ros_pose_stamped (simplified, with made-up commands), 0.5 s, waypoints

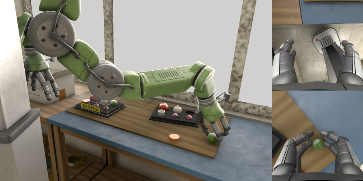R 246 -628 43, 16 -38 -91, -91 -41 0, 16, tips 18 -17 146, 18 15 145, -18 24 147, -18 -22 147. L 314 46 159, 1 -5 -100, -50 -86 3, 126, tips 18 74 147, 18 -74 147, -18 -74 147, -18 74 147. Base. Camera -479 -357 455, 94 4 -33, 4 -100 2
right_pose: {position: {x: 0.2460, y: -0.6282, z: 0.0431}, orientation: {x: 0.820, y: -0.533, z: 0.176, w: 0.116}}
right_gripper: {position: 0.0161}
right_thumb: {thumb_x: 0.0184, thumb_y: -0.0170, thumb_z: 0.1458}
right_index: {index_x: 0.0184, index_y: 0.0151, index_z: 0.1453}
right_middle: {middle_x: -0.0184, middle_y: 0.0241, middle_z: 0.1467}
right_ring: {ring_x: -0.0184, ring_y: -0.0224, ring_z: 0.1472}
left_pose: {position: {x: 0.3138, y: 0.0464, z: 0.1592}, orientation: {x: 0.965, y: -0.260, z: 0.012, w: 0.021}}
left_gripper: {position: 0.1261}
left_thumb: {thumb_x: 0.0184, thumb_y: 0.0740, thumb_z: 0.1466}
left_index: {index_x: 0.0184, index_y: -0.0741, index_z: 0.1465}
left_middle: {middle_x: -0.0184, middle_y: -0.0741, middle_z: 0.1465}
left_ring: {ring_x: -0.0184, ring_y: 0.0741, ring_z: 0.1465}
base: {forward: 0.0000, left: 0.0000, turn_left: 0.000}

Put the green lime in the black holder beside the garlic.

right_pose: {position: {x: 0.2570, y: -0.6263, z: 0.0649}, orientation: {x: 0.820, y: -0.533, z: 0.176, w: 0.116}}
right_gripper: {position: 0.0000}
right_thumb: {thumb_x: 0.0184, thumb_y: -0.0101, thumb_z: 0.1427}
right_index: {index_x: 0.0184, index_y: 0.0033, index_z: 0.1406}
right_middle: {middle_x: -0.0184, middle_y: 0.0044, middle_z: 0.1407}
right_ring: {ring_x: -0.0184, ring_y: -0.0027, ring_z: 0.1401}
left_pose: {position: {x: 0.3137, y: 0.0466, z: 0.1592}, orientation: {x: 0.965, y: -0.260, z: 0.012, w: 0.021}}
base: {forward: -0.0001, left: 0.0001, turn_left: 0.000}
